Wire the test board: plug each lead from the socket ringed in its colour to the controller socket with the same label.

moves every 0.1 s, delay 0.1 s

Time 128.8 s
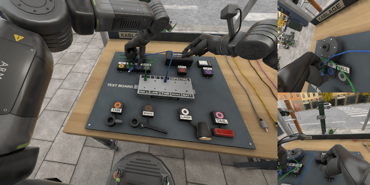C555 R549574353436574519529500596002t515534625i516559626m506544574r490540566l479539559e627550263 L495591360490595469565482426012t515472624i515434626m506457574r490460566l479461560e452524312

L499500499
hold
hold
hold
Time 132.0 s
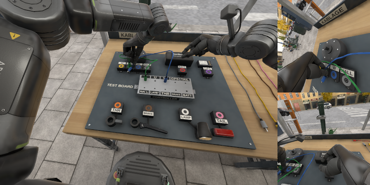C555 R549574353436574519529500596002t515534625i516559626m506544574r490540566l479539559e627550263 L493591362484596476564491424000t515459626i517447626m506456574r490460566l478461559e451523311

Lm500500497r500500497
Lm500500497r500500497l501500497
Lm500500497r500500497
Lm500500497r500500497l501499497
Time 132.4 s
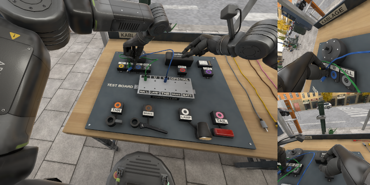C555 R549574353436574519529500596002t515534625i516559626m506544574r490540566l479539559e627550263 L493591362484596476564491424000t516460626i518449625m506456570r490460562l479461556e451523311

Lm500500497r500500497
Lm500500497l500500498
Lm500500497r500499497l500500498
Lm500500497
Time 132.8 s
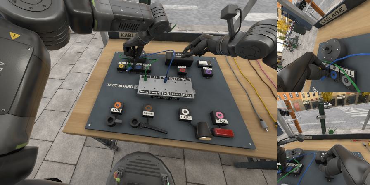C555 R549574353436574519529500596002t515534625i516559626m506544574r490540566l479539559e627550263 L493591362484596476564491424000t516460626i518449625m506456566r491460559l479461553e451523311

Ll500499499
Lm500499498r499499499
L500495499
L501491498r499499499l500499499
